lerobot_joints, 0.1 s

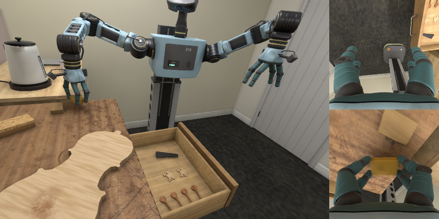R joints 42 116 -52 109 -74 77 -37, 317 -529 948, 0 0 -100, -81 -59 0, 54, tips 19 -35 131, 19 35 131, -19 35 131, -19 -35 131. L joints 131 34 -119 77 -57 95 -54, 521 211 1111, 0 0 -100, 0 -100 0, 112, tips 19 66 131, 19 -66 131, -19 -66 131, -19 66 131. Torso joints 655. Camera 1037 -363 1279, -84 28 -47, 26 96 11
{"right_j1.pos": 41.7, "right_j2.pos": 115.7, "right_j3.pos": -52.0, "right_j4.pos": 109.3, "right_j5.pos": -74.3, "right_j6.pos": 77.2, "right_j7.pos": -37.4, "right_grip.pos": 48, "right_thumb_x.pos": 18.6, "right_thumb_y.pos": -34.7, "right_thumb_z.pos": 130.7, "right_index_x.pos": 18.6, "right_index_y.pos": 35.4, "right_index_z.pos": 131.1, "right_middle_x.pos": -18.6, "right_middle_y.pos": 35.1, "right_middle_z.pos": 131.0, "right_ring_x.pos": -18.6, "right_ring_y.pos": -35.0, "right_ring_z.pos": 130.9, "left_j1.pos": 131.2, "left_j2.pos": 34.0, "left_j3.pos": -118.9, "left_j4.pos": 77.0, "left_j5.pos": -57.2, "left_j6.pos": 94.7, "left_j7.pos": -54.4, "left_grip.pos": 100, "left_thumb_x.pos": 18.6, "left_thumb_y.pos": 66.1, "left_thumb_z.pos": 131.0, "left_index_x.pos": 18.6, "left_index_y.pos": -66.1, "left_index_z.pos": 131.0, "left_middle_x.pos": -18.6, "left_middle_y.pos": -66.1, "left_middle_z.pos": 131.0, "left_ring_x.pos": -18.6, "left_ring_y.pos": 66.1, "left_ring_z.pos": 131.0, "t1.pos": 655.4}

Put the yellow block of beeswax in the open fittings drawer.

{"right_j1.pos": 43.3, "right_j2.pos": 115.9, "right_j3.pos": -48.8, "right_j4.pos": 108.2, "right_j5.pos": -73.1, "right_j6.pos": 82.1, "right_j7.pos": -37.8, "right_grip.pos": 35, "right_thumb_x.pos": 18.6, "right_thumb_y.pos": -25.7, "right_thumb_z.pos": 129.7, "right_index_x.pos": 18.6, "right_index_y.pos": 19.4, "right_index_z.pos": 129.1, "right_middle_x.pos": -18.6, "right_middle_y.pos": 20.1, "right_middle_z.pos": 129.0, "right_ring_x.pos": -18.6, "right_ring_y.pos": -20.0, "right_ring_z.pos": 128.9, "left_j1.pos": 131.2, "left_j2.pos": 34.0, "left_j3.pos": -118.9, "left_j4.pos": 76.9, "left_j5.pos": -57.2, "left_j6.pos": 94.7, "left_j7.pos": -54.4, "left_grip.pos": 100, "left_thumb_x.pos": 18.6, "left_thumb_y.pos": 66.1, "left_thumb_z.pos": 131.0, "left_index_x.pos": 18.6, "left_index_y.pos": -66.1, "left_index_z.pos": 131.0, "left_middle_x.pos": -18.6, "left_middle_y.pos": -66.1, "left_middle_z.pos": 131.0, "left_ring_x.pos": -18.6, "left_ring_y.pos": 66.1, "left_ring_z.pos": 131.0, "t1.pos": 655.1}
